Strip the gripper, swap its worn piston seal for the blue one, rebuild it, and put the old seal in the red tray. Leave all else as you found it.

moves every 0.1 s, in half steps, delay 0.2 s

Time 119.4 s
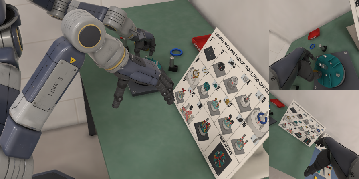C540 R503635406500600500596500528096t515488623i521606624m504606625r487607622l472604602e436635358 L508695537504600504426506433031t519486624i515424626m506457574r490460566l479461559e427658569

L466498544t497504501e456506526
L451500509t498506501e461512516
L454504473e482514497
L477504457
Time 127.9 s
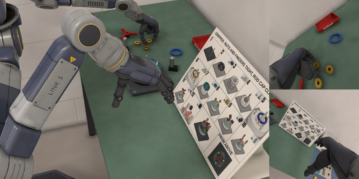C540 R503634406500600500596500528096t515488623i521606624m504606625r487607622l472604602e436635358 L513711595500600500412500452021t515478624i515428626m506457574r490460566l478461560e411653583

hold
hold
Lt500501501i500499500
Lt500507501i501492501m500499509
Lt500519502i502481502m499491530
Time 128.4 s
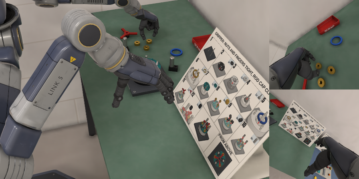C540 R503634406500600500596500528096t515488623i521606624m504606625r487607622l472604602e436635358 L513707595500600500412500452021t515478624i515428626m506457574r490460566l478461560e411652584

Lt500528499i505473499m498464547
Lt500527497i504477497m499443540
Li507486497m501452522
Lm502470503
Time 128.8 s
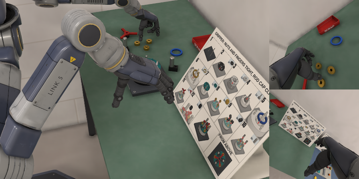C540 R503634406500600500596500528096t515488623i521606624m504606625r487607622l472604602e436635358 L513707595500600500412500452063t515500626i518405627m505438614r490460566l478461560e411652584

Lm502487499
Lm501493500
hold
L497494500i500498499
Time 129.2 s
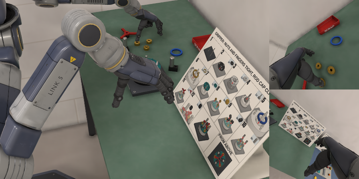C540 R503634406500600500596500528096t515488623i521606624m504606625r487607622l472604602e436635358 L513707595500600500412500452096t515512623i524396625m506396625r490460566l478461560e411652584

L499488498
L499478486500502500500t500495502i499500500
L498468460500506500500t500490503i500501500m500503500r500500499l500500499e504490507
L496468436500510503500t500496502r499500500l501500500
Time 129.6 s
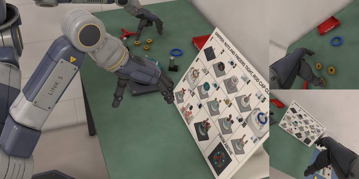C540 R503634406500600500596500528096t515488623i521606624m504606625r487607622l472604602e436635358 L513705595500600500412500452096t515512623i524398626m507394626r490460566l478461560e411651584

L494474417498512504500t500496501i500499500m500501500r499500500
L496480407498512504500t500495501i500499500m500502500r500500499l500500499
L498480406498514504500t500489502i501500500m500504501r500500497l500500497e522498492
L496480404498514504500i500502501l501500497e526494494
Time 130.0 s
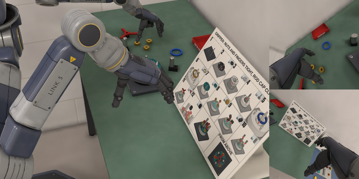C540 R503634406500600500596500528096t515488623i521606624m504606625r487607622l472604602e436635358 L513700582498600499409498458092t515506625i523402627m507396626r490460566l479461559e411651584

L495480406498512504500t500494501r500500497l501499497e531494490
L496480407498512504500r500500497l501499497
L496480407498514504500m500501500
L495484406498514504500r500500497l500500498
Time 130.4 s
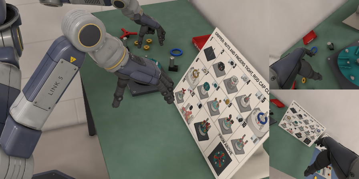C540 R503634406500600500596500528096t515488623i521606624m504606625r487607622l472604602e436635358 L513695561495600499406495467079t515496627i523403627m506400626r490460563l479461557e416650582

L495490406498514504500r500499497l500500498e540494480
L497496417498512504500l500500498e539492481
L495498434500510503500r500499498l500499498
L496498457498506501500r500499498
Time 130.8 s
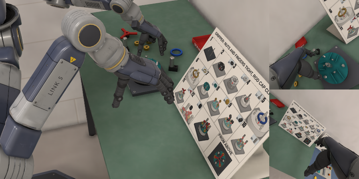C540 R503635406500600500596500528096t515488623i521606624m504606625r487607622l472604602e436635358 L512692538492600499403492478077t515495627i523405627m506401626r490459559l479460553e425650578

L498498478l500499499
Lr500499499l500499499
L497500500r500499499
Lr500499499
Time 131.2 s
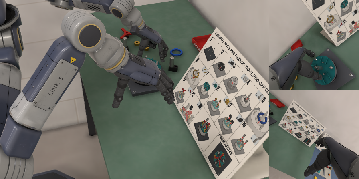C540 R503635406500600500596500528096t515488623i521606624m504606625r487607622l472604602e436635358 L512692530491600498402491482077t515495627i523405627m506401626r490458557l478459552e429650575

L497500500500502500500
hold
L497498503500500500500
hold
L499504498t500497500i500499500m500501500
L500514490
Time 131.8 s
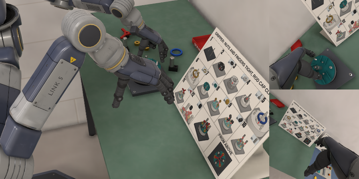C540 R503635406500600500596500528096t515488623i521606624m504606625r487607622l472604602e436635358 L512692530491600498402490483077t515495627i523405627m506401626r490457556l478458551e429650575

L498520488
L498522494t500515497i501495498m500497499r500502507l501502506
L499520498
L497518500t501515497
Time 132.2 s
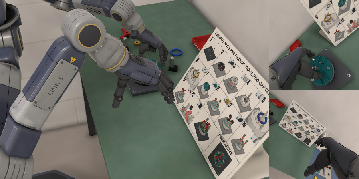C540 R503635406500600500596500528096t515488623i521606624m504606625r487607622l472604602e436635358 L512695528491600498402491482075t515492627i523404627m506402626r490458556l478458551e430651574

L498510504t500506499
L496504511i500499500r500500502l500500502
L495500512t500499500
L496500508r500500502
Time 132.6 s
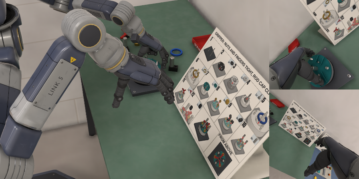C540 R503635406500600500596500528096t515488623i521606624m504606625r487607622l472604602e436635358 L512699528491600498402490482096t515509624i524399625m506399626r490459563l479460557e429652573

L497502505t498498500r500500502l500500501
hold
Lt497493501i500504500m500504500
Lt497492501i500505500
Li500505500m500505500
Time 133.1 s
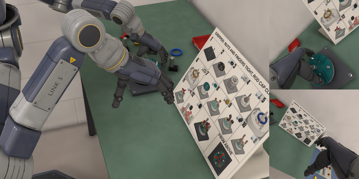C540 R503635406500600500596500528096t515488623i521606624m504606625r487607622l472604602e436635358 L512699529490600498402490482096t517509624i524398625m506399625r490460565l478461559e428653574

Li500504500m500505500
Lt498493500i500505500m500505500
Li500499500m500505500
Lt498493500i500499500m500499500
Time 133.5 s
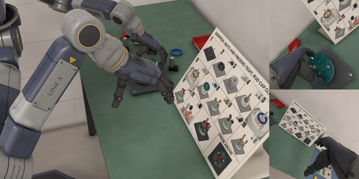C540 R503635406500600500596500528096t515488623i521606624m504606625r487607622l472604602e436635358 L512699529490599498402490482087t517506624i524404625m506404625r490460566l478461559e428653574

Lt498491501m500499500
hold
Lt498492501
hold
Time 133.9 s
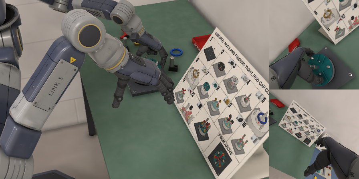C540 R503635406500600500596500528096t515488623i521606624m504606625r487607622l472604602e436635358 L512698529490599498402490482084t517504624i524404625m506405625r490460566l478461559e428653574

L500502503
hold
Lt498497501
Lt499484501i499507501m500506500r500500499
Lt499470499i499513501m500513499r500500497l501500498
Lt500459496i499518501m500518498
Lr500500497l501500497
Lt501463495i499519500m500518498r500500497
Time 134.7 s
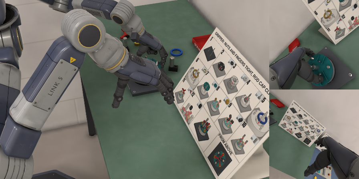C540 R503635406500600500596500528096t515488623i521606624m504606625r487607622l472604602e436635358 L512698529490599498402490482077t517498625i524407626m506407625r490459565l479461559e428652574

Ll500500498
Lr500500497l500500498
L498502501r500500497l500500498
L497490500e502492506
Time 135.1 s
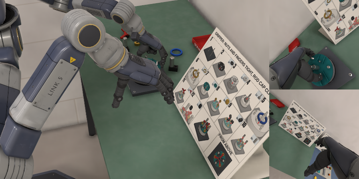C540 R503635406500600500596500528096t515488623i521606624m504606625r487607622l472604602e436635358 L512698529490599498402489482074t517496625i524407626m506408625r490460561l479460556e428652574

L497472500r500499497l500499498
L497458503
L497456503
L498454501i498519500r499499499l500499499
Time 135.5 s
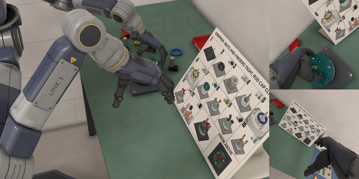C540 R503635406500600500596500528096t515488623i521606624m504606625r487607622l472604602e436635358 L512696529490599498402490482073t517496625i524407626m506408625r491460558l479460553e429651575

L497456500
L498456501
L498460504500502500500t502464495r500499499l500499499
L499468530500506500500e494480521
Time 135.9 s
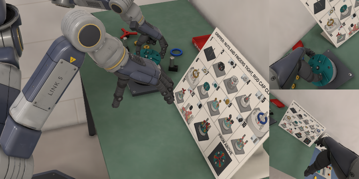C540 R503634406500600500596500528096t515488623i521606624m504606625r487607622l472604602e436635358 L512687529491600498402491482073t516496625i524407626m507408625r490458557l478459552e431648576

L497482559500512500500e474484532
L496500581498516501500e460494533
L497514591498518501500e453502528
L497528593500518500500e454506523
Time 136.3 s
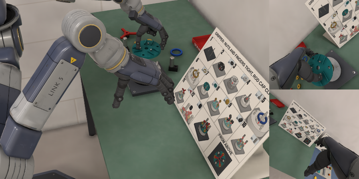C540 R503635406500600500596500528096t515488623i521606624m504606625r487607622l472604602e436635358 L512680536491600499401491487073t516496625i524407626m506408625r490458556l478458551e429644580

L498536589500518500500e458506519
L497540585500518500500e466504515
L497538585500516500500
L497538588500516500500
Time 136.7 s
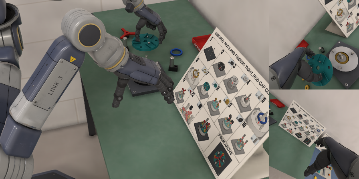C540 R503635406500600500596500528096t515488623i521606624m504606625r487607622l472604602e436635358 L512686555490599500401490501073t516496625i524407626m506408625r490458556l478458551e419645585

L497540588500518500500
L497540585500518500500
L496540581502516499500
L495538563502512499500
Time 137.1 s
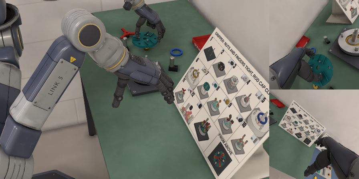C540 R503634406500600500596500528096t515488623i521606624m504606625r487607622l472604602e436635358 L511696574489599501402489514073t516496625i524407626m506408625r490458556l478458551e414646586

L497536544502508499500
L499528521500506500500e512498495
L499518506
L497510500
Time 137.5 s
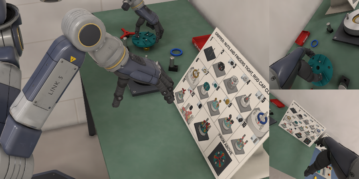C540 R503634406500600500596500528096t515488623i521606624m504606625r487607622l472604602e436635358 L511705589490599502403490523073t516496625i524407626m506408625r490458556l478458551e415647585

L496508498t502472497i499514500m499514498
L497504500t501491500i499505500m500505500
Lt500501500i500499500m500499500
Lt500502500i500498500m501498500
